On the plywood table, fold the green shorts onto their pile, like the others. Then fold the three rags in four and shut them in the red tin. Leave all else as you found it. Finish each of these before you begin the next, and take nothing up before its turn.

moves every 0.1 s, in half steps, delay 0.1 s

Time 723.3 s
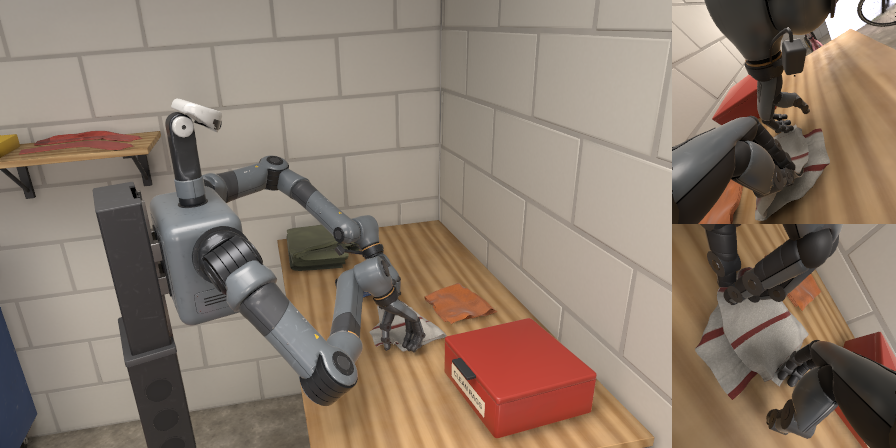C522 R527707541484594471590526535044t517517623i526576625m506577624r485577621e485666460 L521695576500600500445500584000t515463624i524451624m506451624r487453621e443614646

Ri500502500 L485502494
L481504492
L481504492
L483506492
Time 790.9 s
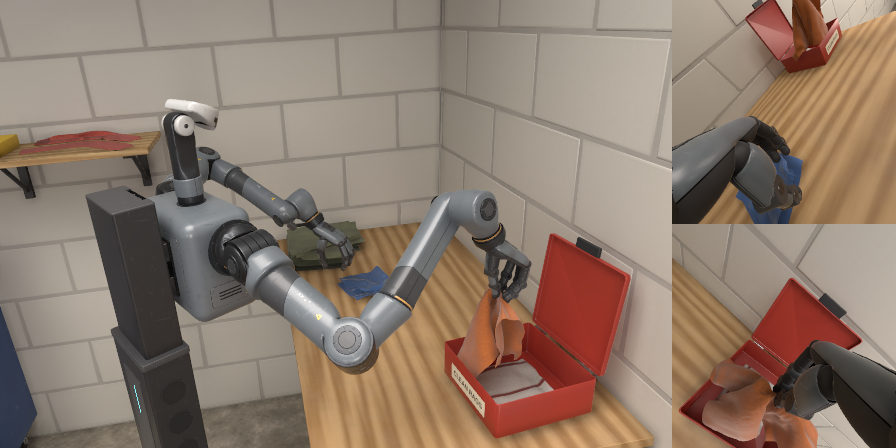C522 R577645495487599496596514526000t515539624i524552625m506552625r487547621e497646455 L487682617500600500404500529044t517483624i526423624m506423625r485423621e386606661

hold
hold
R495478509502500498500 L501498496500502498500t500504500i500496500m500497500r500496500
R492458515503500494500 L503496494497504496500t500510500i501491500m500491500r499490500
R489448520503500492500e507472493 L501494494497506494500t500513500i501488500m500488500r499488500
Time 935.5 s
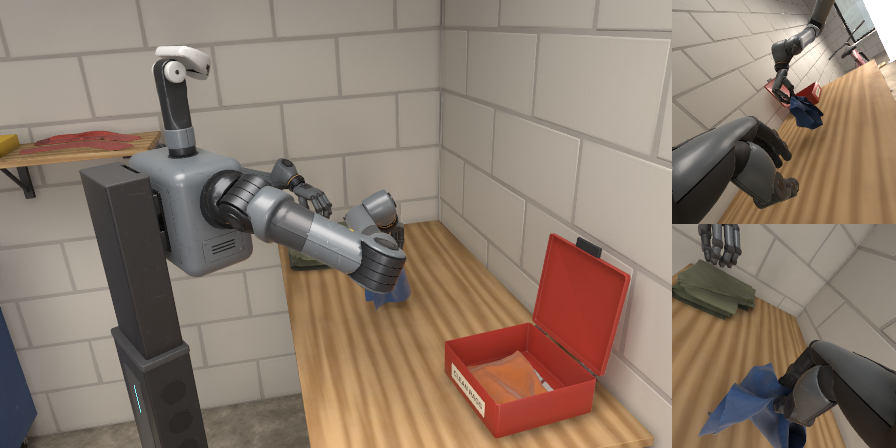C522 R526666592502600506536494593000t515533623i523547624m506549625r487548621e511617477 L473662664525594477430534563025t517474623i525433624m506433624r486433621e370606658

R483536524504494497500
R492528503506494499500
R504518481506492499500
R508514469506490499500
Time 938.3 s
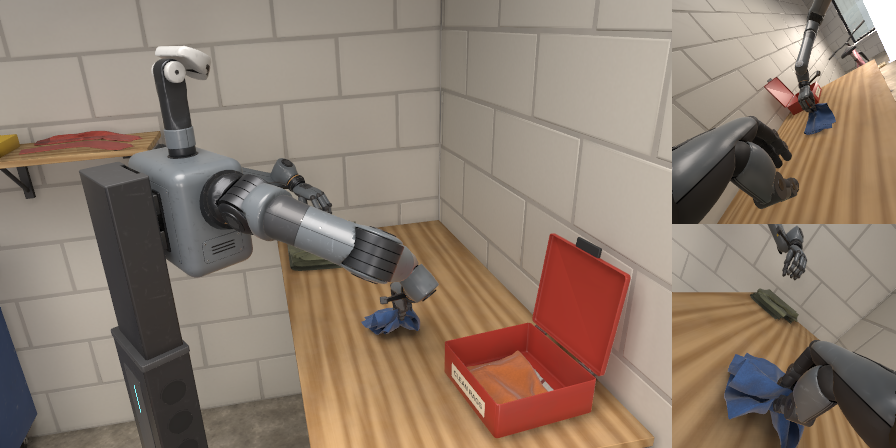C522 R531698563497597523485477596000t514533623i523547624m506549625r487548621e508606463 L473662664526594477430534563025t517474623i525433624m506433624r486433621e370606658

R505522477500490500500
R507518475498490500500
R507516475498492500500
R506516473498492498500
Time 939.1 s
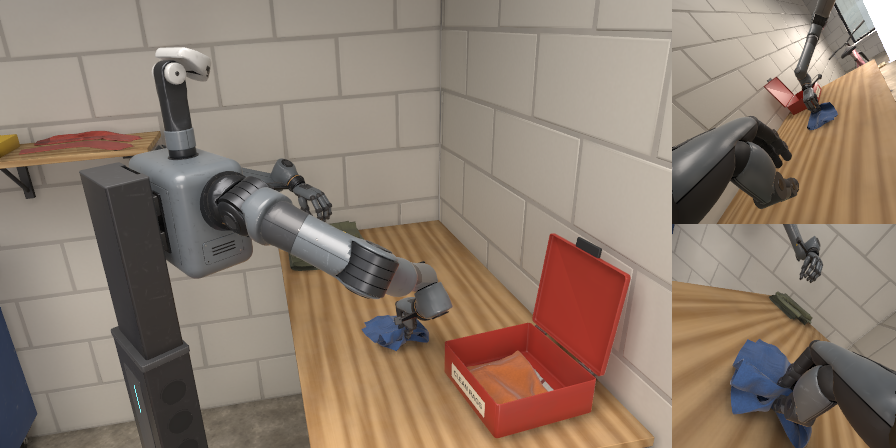C522 R534706552495598520472479594000t514534623i523547624m506549625r487548621e506611462 L473662664525594477430534563025t517474623i525433624m506433624r486433621e370606658

R505510475496496501500
R504508473494498499500
R505508475494498499500
R502506486
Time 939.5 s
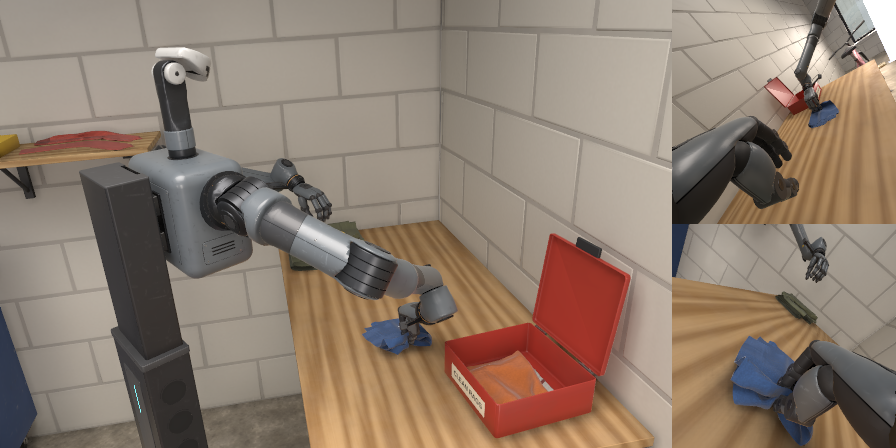C522 R535707547495598517470482594000t514533623i523547624m506549625r487548621e506610461 L473662664526594477430534563025t517474623i525433624m506433624r486433621e370606658

hold
R500504498
hold
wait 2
R499502496t508539481i498479489m500488493r500501500
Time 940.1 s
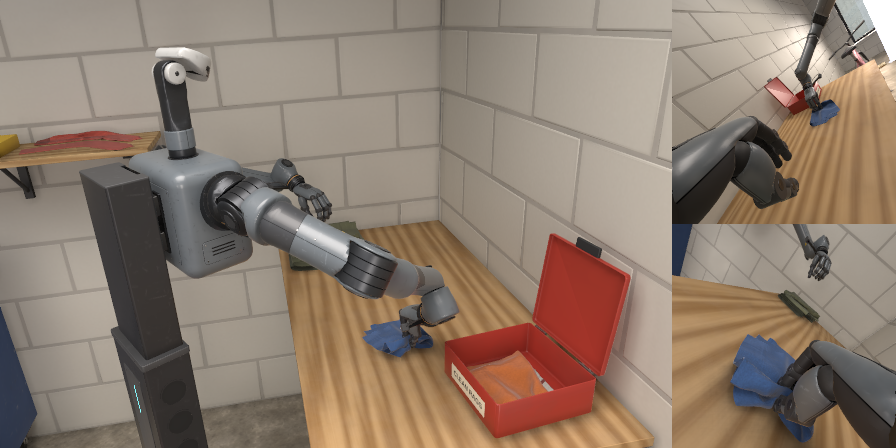C522 R535707545495598517469483594000t514533623i523547624m506549625r487548621e506610461 L473662664526594477430534563025t517474623i525433624m506433624r486433621e370606658

R501502494498500498500t505525490i500494496m500500497r499509501
R501502494t503499499i502517502m500516500r498522501
R501502494498500500500t503483500i503528501m500526500r498526500
R501502494498500500500t503478501i502525500m500524500r498517499
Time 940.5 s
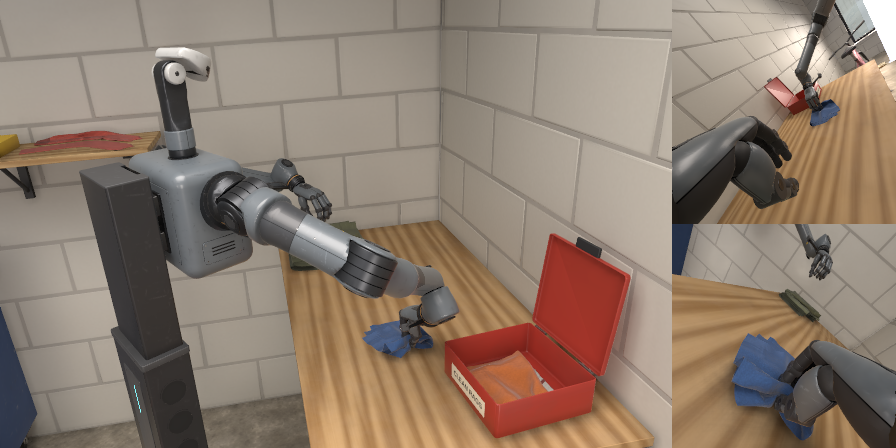C522 R535708544495599515469484594012t516533622i525561625m506562625r486567622e506609461 L473662664526594477430534563025t517474623i525433624m506433624r486433621e370606658

R503500494498500498500t501482501i502518499m500516500r499510499
R501498496498500498500t500494500i501507500m500506500r500505499
R501498496i500502500
R501496496496500501500
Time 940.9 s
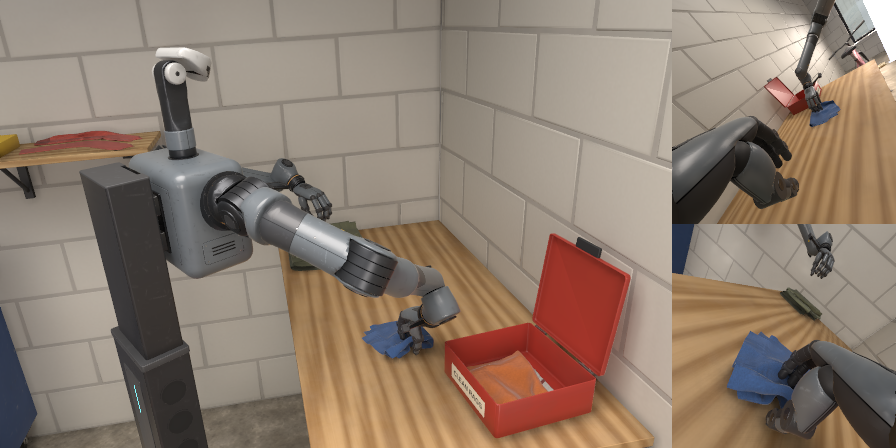C522 R536707543496599514469485594045t517516623i526577625m506577625r485577621e506608461 L473662664526594477430534563025t517474623i525433624m506433624r486433621e370606658

R501496494496500499500
R499496496
R499496496498500498500
R499494496496500501500
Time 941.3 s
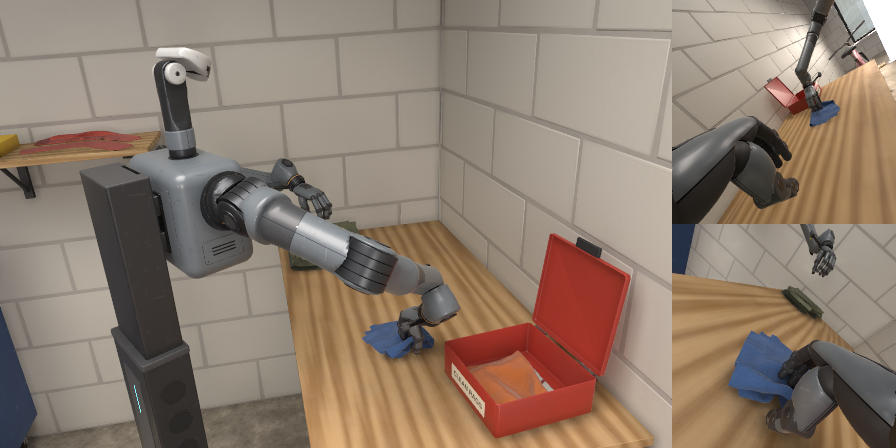C522 R536707542497599512469488594045t517516623i526577625m506577625r485577621e506607460 L473662664525594477430534563025t517474623i525433624m506433624r486433621e370606658

R501492496496500501500
R500486500496502499500
R499478504
R497472504496502499500
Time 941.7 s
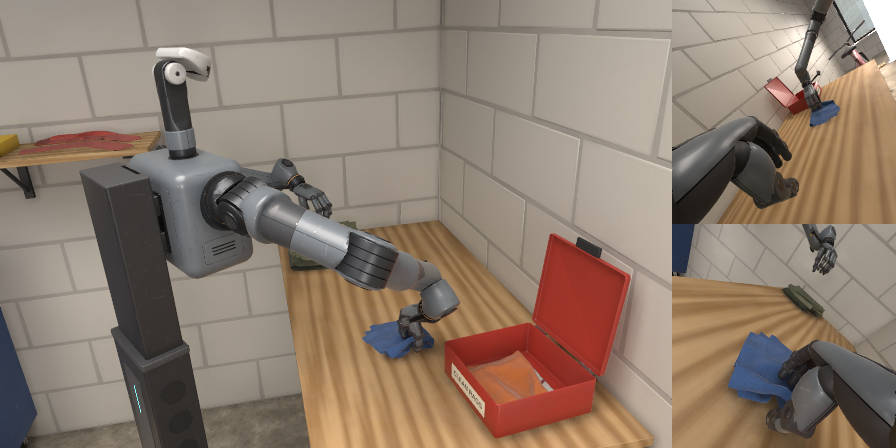C522 R536704542497600509470491595045t517516623i526577625m506578625r485577621e506604460 L473662664525594477430534563025t517474623i525433624m506433624r486433621e370606658

R499470504496502499500
R497464510496504499500
R496458517496504499500
R494454519496504499500e506462503
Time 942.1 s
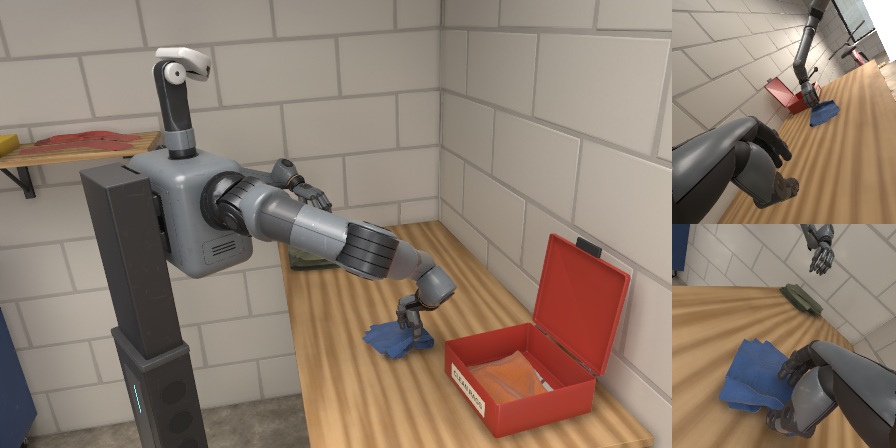C522 R536696544499600505472494596045t517516623i526577625m506578625r485577621e507597459 L473662664525594477430534563025t517474623i525433624m506433624r486433621e370606658

R494458519496504499500e504468501
R498472512e502484502 L500500500
hold
hold
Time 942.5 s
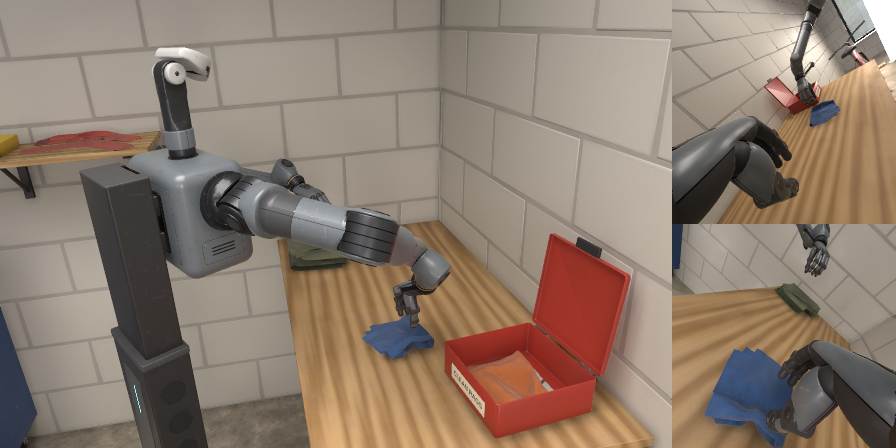C522 R535690546500600503474497596045t517516623i526577625m506578625r485577621e507593459 L473662664526594477430534563025t517474623i525433624m506433624r486433621e370606658

hold
R503500504500512500500t500497500i500503500m500502500r500503500 L519506489
R505498509498524500500t500492500i501508500m500508500r499508500 L535510477500498500500
R507498509498528500500 L545512472500496500500
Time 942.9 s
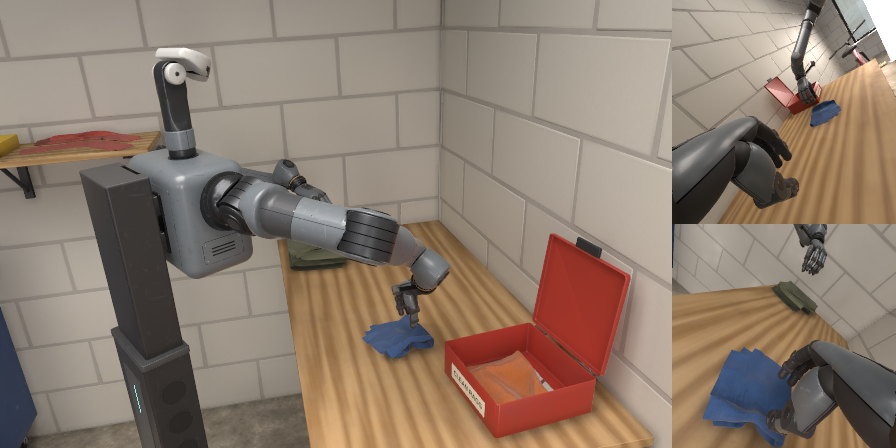C522 R536690547500600503482497598050t517514623i527580625m506580625r484580621e507592459 L477663662526594477430534562025t517474623i525433624m506433624r486433621e373607658

R507498509498528500500 L545514472500496498500
R507498509500528500500 L543514472500496498500
R506498511500528500500 L541512474500496498500
R506498511498528500500 L543512474500496498500
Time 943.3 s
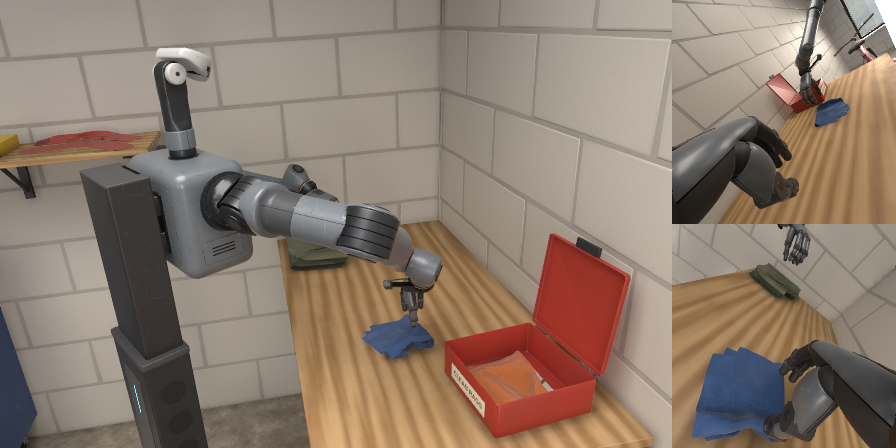C522 R537689549500600502503498600060t517509623i527585625m506585625r484585621e507591458 L487666656527594477428535560025t517474623i525433624m506433624r486433621e379611658

R506498511498528500500 L543512474
R506498511500528500500 L541512474500496500500
R506498511500528500500 L543512472500496498500
R508498511500528500500 L543512472500496498500
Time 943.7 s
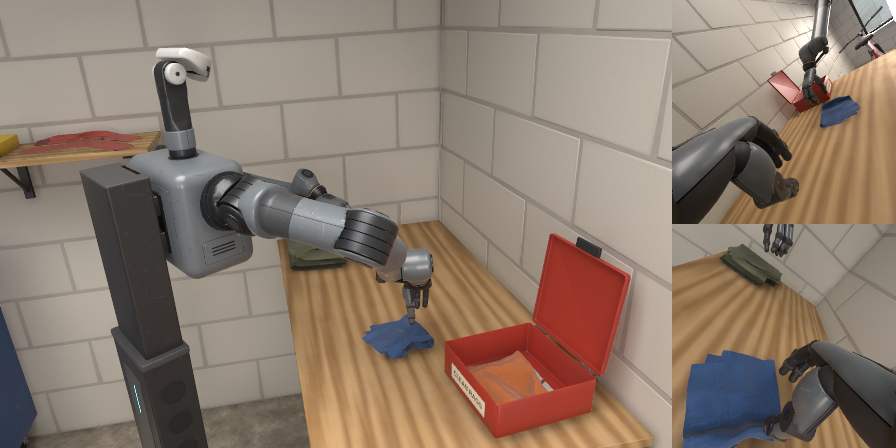C522 R538689552500600501523499597060t517509623i527585625m506585625r484585621e506594457 L496669650528593478427536558025t517474623i525433624m506433624r486433621e385614657

R507498509500530500500 L545514472498496498500
R507498509498530500500 L545514474
R507500509498528498500 L543512474500496498500
R507504509500528500500 L543514472
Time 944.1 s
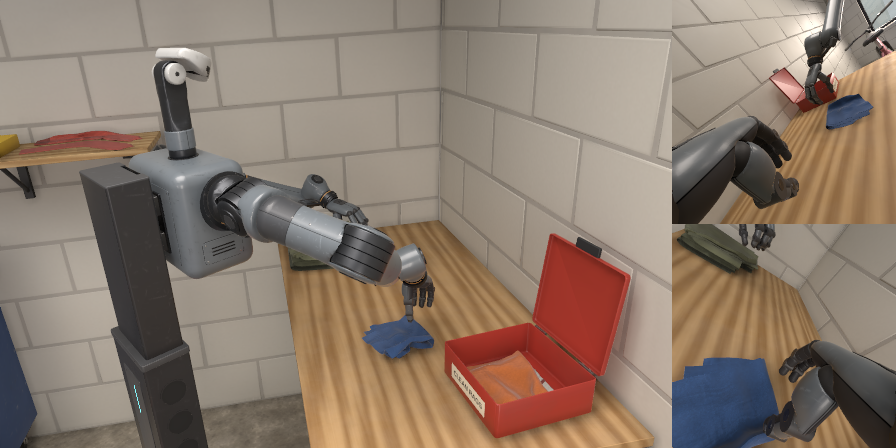C522 R540689554500600499544501590060t517508623i527585625m506585625r484585621e504601456 L506672645530593477426537556025t517474623i525433624m506433624r486433621e393617654

R505508509500528502500 L542518470500496498500
R503510510498528502500 L543520472
R503512510498526502500 L543520472500496498500
R503512510498526502500 L543518472498496498500
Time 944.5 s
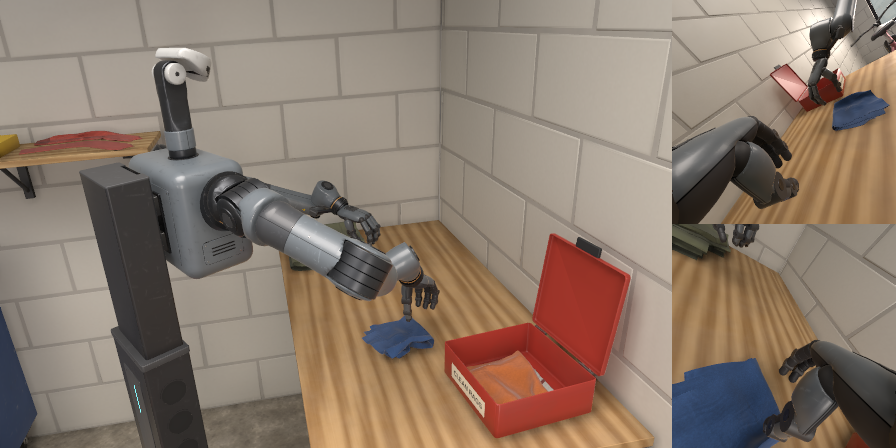C522 R541691556498600499561502579060t517508623i527585625m506585625r484585621e502609457 L515676638531592478425538554025t517474623i525433624m506433624r486433621e401620650

R503512510498528502500 L543518472498496498500
R503512510498528502500 L543520472500496498500
R503510510498528502500 L543520472500496498500
R503510510498528502500 L543518472500496498500
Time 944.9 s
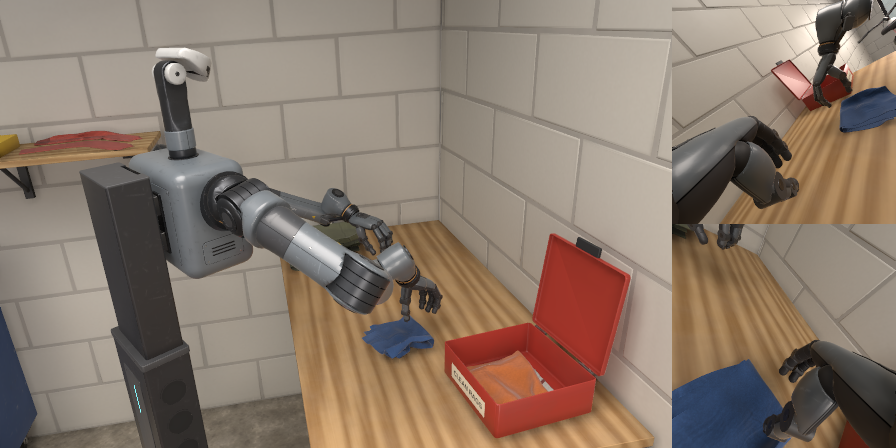C522 R542693558496600498576504564060t517508623i527585625m506585625r484585621e501617459 L524681632533592477424540551025t517474623i525433624m506433624r486433621e409624645

R504512512498528502500e501528520 L545518472500496498500
R503512510498526502500 L545520472500496498500
R501512510498526502500 L544520470
R503510510498528502500 L543520472500496498500
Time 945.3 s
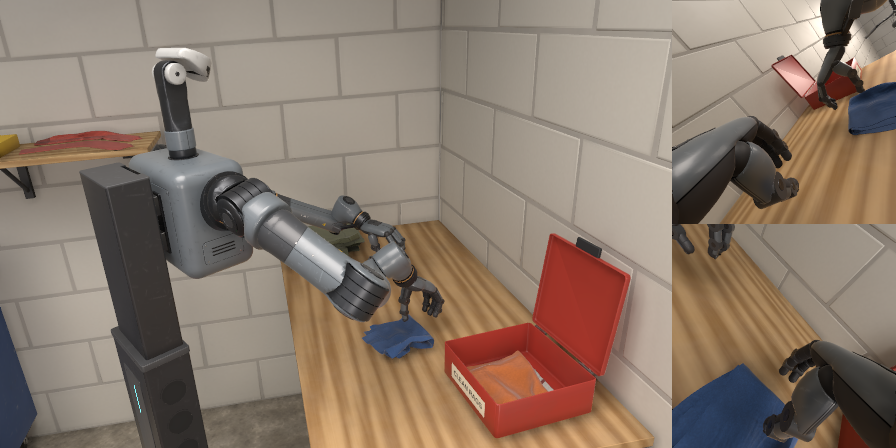C522 R542696560494600498588507547060t517508623i527585625m506585625r484585621e501623464 L534685626534591478423541549025t517474623i525433624m506433624r486433621e419626637

R503510510498526502500 L541518474
R501506506500516502500 L524510485500498498500
L509502493
L498500500
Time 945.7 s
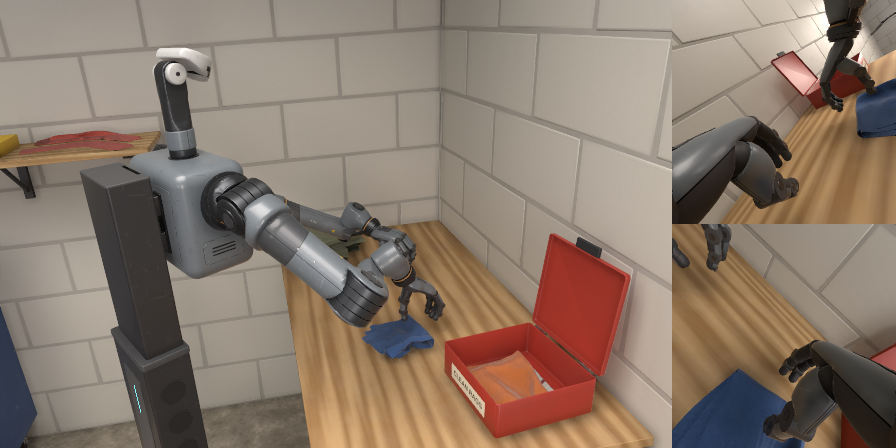C522 R543698561492600499593508536060t517508623i527585625m506585625r484585621e501627467 L540687622536591478423542548025t517474623i525433624m506433624r486433621e425628630

R498498502
R500502502
R500518502
R500532502500500498500
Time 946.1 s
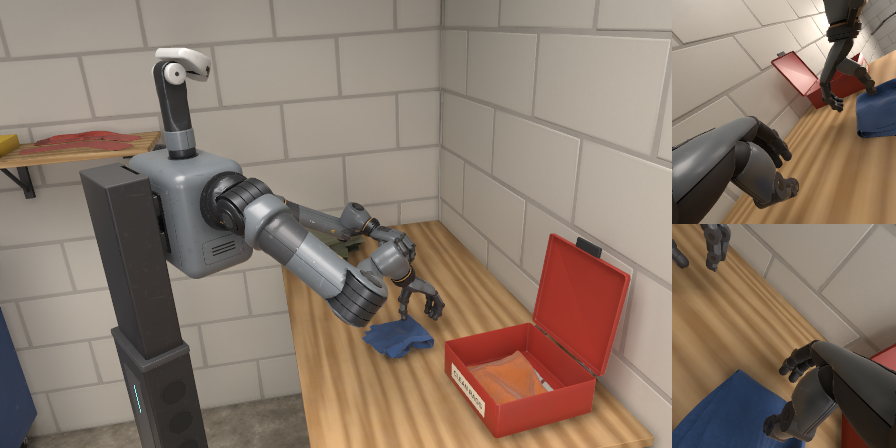C522 R543699562492600499593508536060t517508623i527585625m506585625r484585621e500628467 L539687622536591478423542548025t517474623i525433624m506433624r486433621e425628630

R502540500
R500536500 L500500500
R500522500
hold
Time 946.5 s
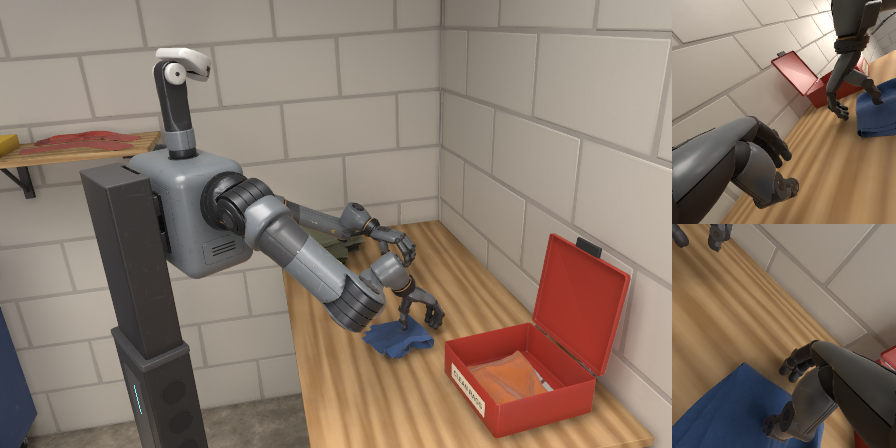C522 R543706562493600499593507536060t517508623i527585625m506585625r484585621e499632469 L540688622536591478423542548025t517474623i525433624m506433624r486433621e425628630

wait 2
R498500500
hold
R500508500
R500514500
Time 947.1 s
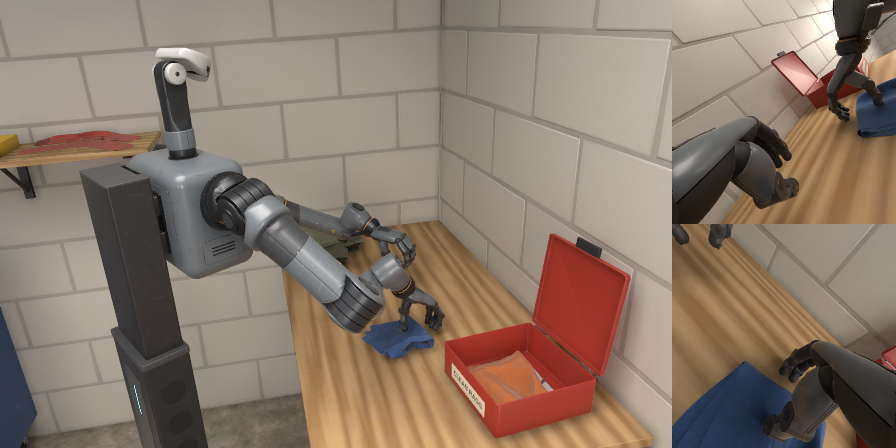C522 R543707562493600499593507536060t517508623i527585625m506585625r484585621e499632469 L540687622536591478423542548025t517474623i525433624m506433624r486433621e425628630

R500518500
R500518500
hold
R498506498500500500500
